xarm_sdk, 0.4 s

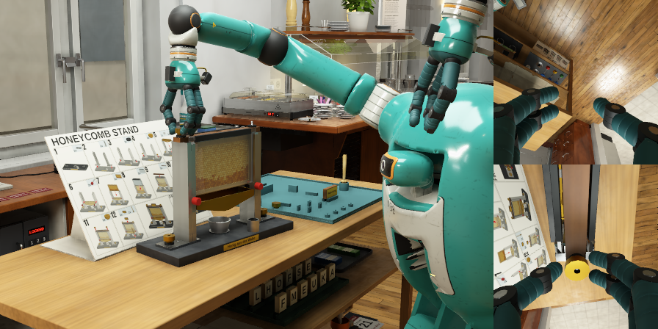R 557 -279 287, 10 10 -99, -42 91 5, 29, tips 0 -23 145, 12 22 147, -12 22 147. L 377 324 365, 26 -10 -96, 44 90 3, 38, tips 0 28 146, 12 -27 146, -12 -27 147. Base. Camera 1004 1061 480, -41 -89 -19, -91 41 0
right.set_servo_cartesian([557.3, -278.9, 287.3, 177.0, 7.4, -155.5])
right.set_gripper_position(193)
right.move_thumb(0.0, -23.4, 145.4)
right.move_index(11.5, 22.4, 146.7)
right.move_middle(-11.5, 22.2, 146.7)
left.set_servo_cartesian([376.5, 323.8, 364.5, 178.3, 15.8, 153.4])
left.set_gripper_position(256)
left.move_thumb(0.0, 28.3, 145.7)
left.move_index(11.5, -26.8, 146.5)
left.move_middle(-11.5, -26.6, 146.7)
base.move(0.0, 0.0, 0.0)

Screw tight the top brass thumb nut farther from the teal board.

right.set_servo_cartesian([556.8, -277.8, 288.5, 183.0, 7.2, -113.5])
right.set_gripper_position(157)
right.move_thumb(0.0, -18.6, 145.4)
right.move_index(11.5, 17.4, 146.7)
right.move_middle(-11.5, 17.2, 146.7)
left.set_servo_cartesian([376.3, 323.9, 364.7, 178.3, 15.8, 153.4])
left.move_thumb(0.0, 28.4, 145.7)
left.move_index(11.5, -26.9, 146.4)
left.move_middle(-11.5, -26.6, 146.9)
